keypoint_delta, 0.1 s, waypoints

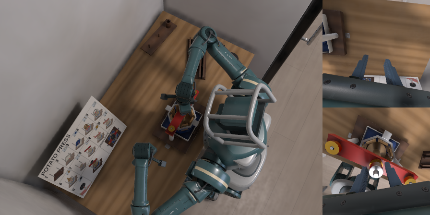R 60 1374 488, 0 100 0, -16 0 99, 41. L -104 1394 249, 1 100 -1, -63 0 -78, 39. Base. Camera 1607, -3 94 34, 100 3 0

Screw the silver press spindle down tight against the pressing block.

R501500499541500529457500472 L500500500 B500500500
